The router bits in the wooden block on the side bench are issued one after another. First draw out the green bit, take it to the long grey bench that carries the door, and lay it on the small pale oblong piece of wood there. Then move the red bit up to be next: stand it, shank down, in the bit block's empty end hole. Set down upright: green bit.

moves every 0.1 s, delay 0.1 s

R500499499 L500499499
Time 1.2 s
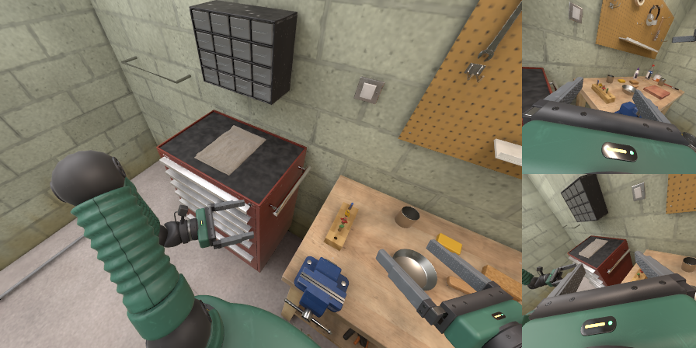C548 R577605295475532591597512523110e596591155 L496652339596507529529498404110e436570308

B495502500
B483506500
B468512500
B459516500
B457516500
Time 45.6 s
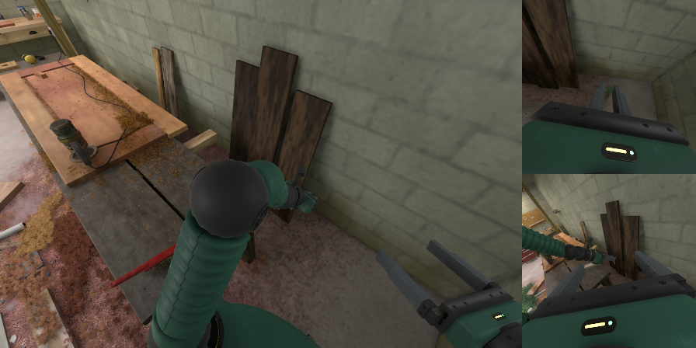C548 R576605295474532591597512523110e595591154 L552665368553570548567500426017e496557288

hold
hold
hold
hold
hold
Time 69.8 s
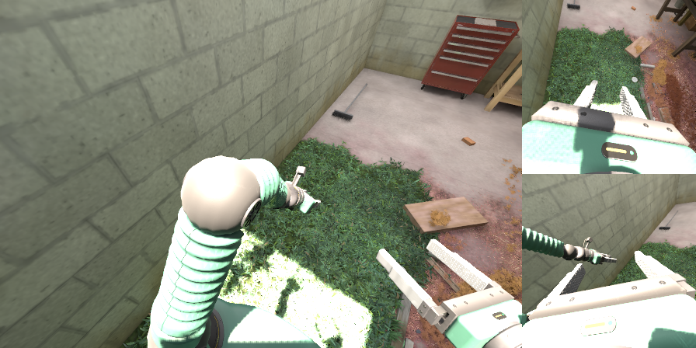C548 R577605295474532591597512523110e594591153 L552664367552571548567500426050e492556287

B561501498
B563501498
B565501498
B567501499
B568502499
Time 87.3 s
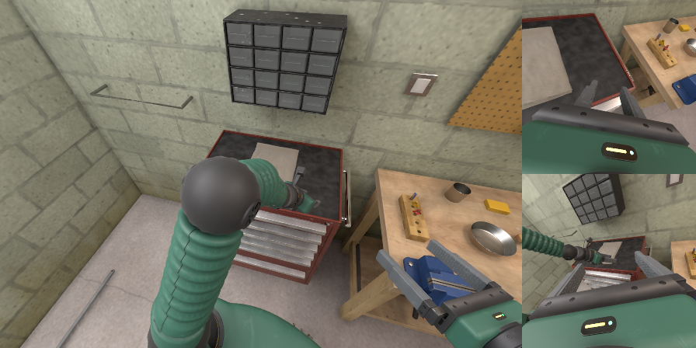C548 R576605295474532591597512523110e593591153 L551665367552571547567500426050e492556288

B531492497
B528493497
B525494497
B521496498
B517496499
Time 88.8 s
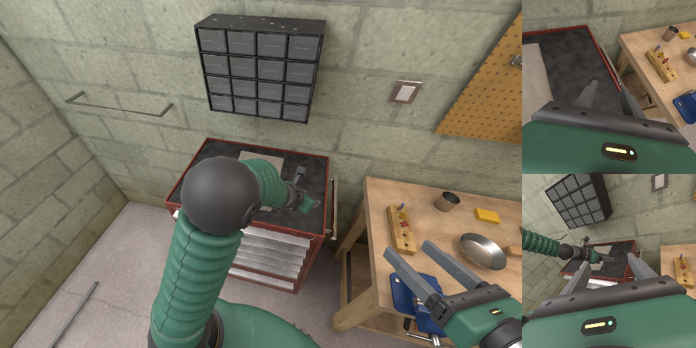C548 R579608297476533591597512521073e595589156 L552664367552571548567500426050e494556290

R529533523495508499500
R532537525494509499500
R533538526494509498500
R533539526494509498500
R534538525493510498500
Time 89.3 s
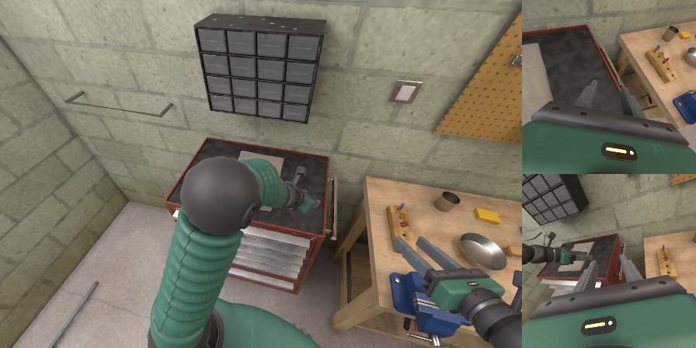C548 R595627310488542590599512507049e599577172 L551664367552571548567500426050e494556289

R534538525493510498500
R533538525493510498500
R533538525494510498500
R534537525494510498500
R533537525493509498500
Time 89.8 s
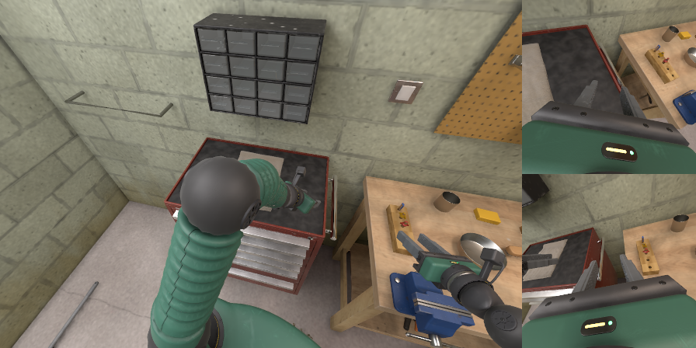C548 R613648324503552586599510490049e606570197 L551664367552571548567500426050e494556289

R533537525493509498500
R533538525493510498500
R533538524493510498500
R533537524494509498500
R532537524494509498500
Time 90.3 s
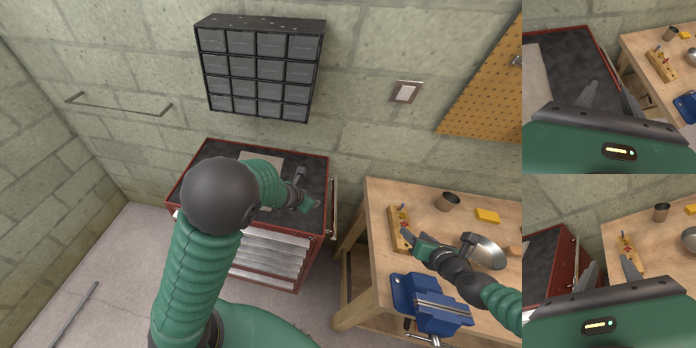C548 R631669337517561577596505474049e609574224 L551664367552571548567500426050e494556289

R531537524494509499500
R527532521494508499500
R521526517495507499500
R514517511497505499500
R507510506498503499500
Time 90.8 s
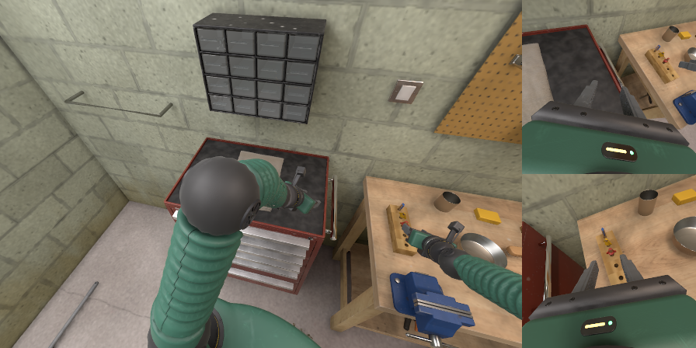C548 R646685348528567569592501462049e608585246 L551664367552571547567500426050e493556288

R503504502499502499500
hold
hold
hold
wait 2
R498497499
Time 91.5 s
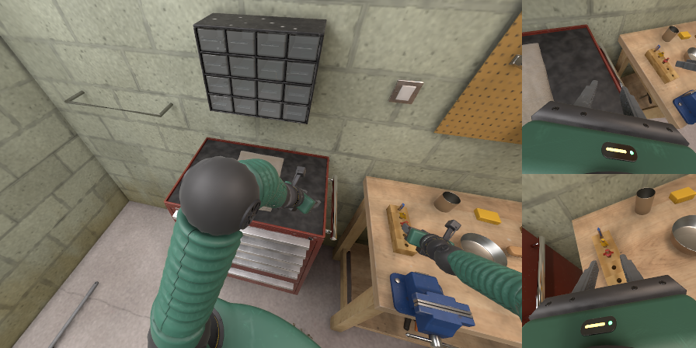C548 R647688349530568567592500460049e606587250 L551664367552571547567500426050e494556289

hold
hold
hold
R500502503
R502507508
R505514516
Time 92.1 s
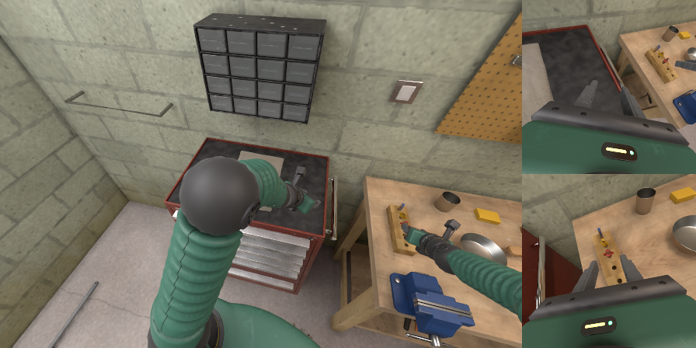C548 R647688350530568567592500460049e606587251 L551664367552571547567500426050e494556289

R509519522500500500500
R509523525
R509522524
R507517519
R505511513
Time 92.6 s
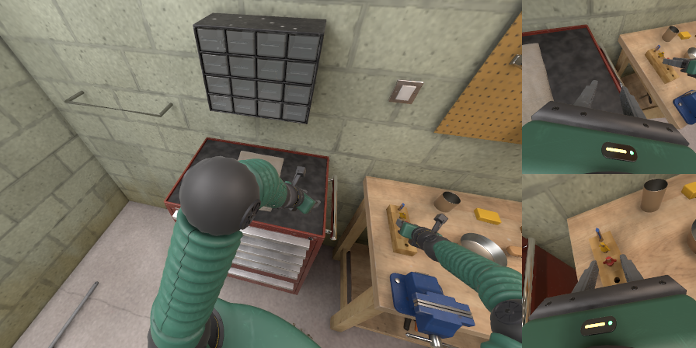C548 R652700362529568567592500460049e606601260 L551664367552571547567500426050e493556288

R502505507
R501502502
hold
hold
R499498500
hold
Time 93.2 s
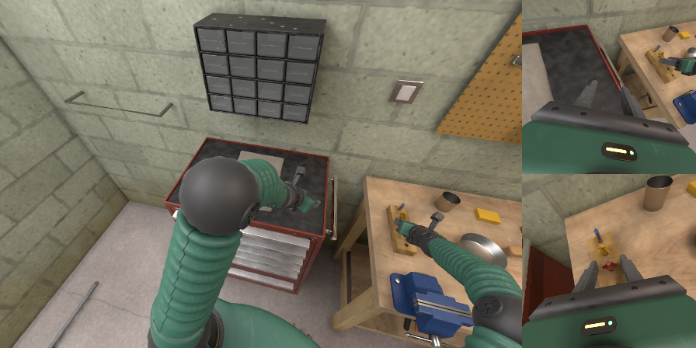C548 R653703365530568567592500460049e606607263 L551664367552571547567500426050e494556289

hold
R500498499500500500460
R500498498500500500460
R500498498500500500460
hold
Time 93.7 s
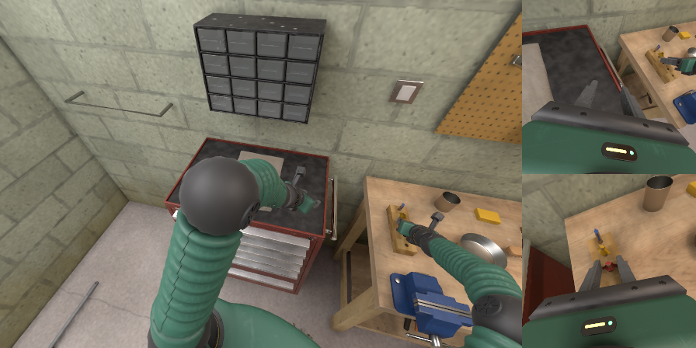C548 R654702365530568567592500460028e606607263 L551664367552571547567500426050e494556288

hold
hold
R499493499
R499487499
R499481500
R498478498
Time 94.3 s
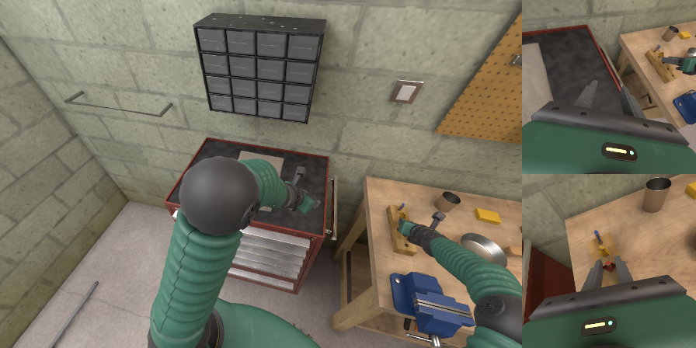C548 R654700364530568567592500460028e605606263 L551664367552571547567500426050e493556288

R497476492
R495477483
R493484472
R491493463
R490499461
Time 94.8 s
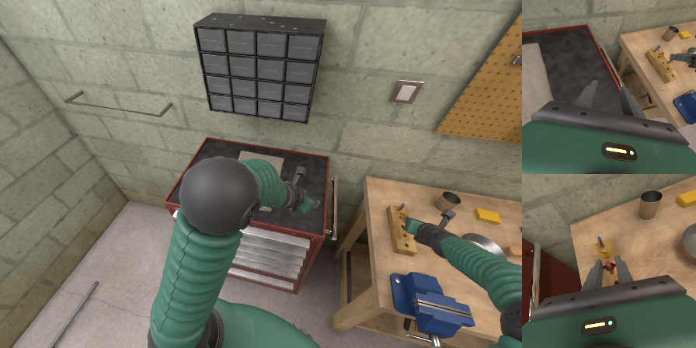C548 R652691358530568567591500460028e606594257 L551664367552571547567500426050e494556288

R490502465e510488477
R494507477
R497511489
R498510497
R498505499
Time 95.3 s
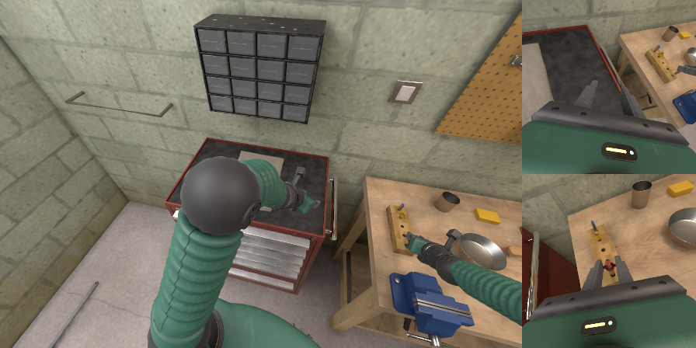C548 R649694345529568567592500460028e611590248 L551665367552571547567500426050e494556289

hold
hold
hold
hold
hold
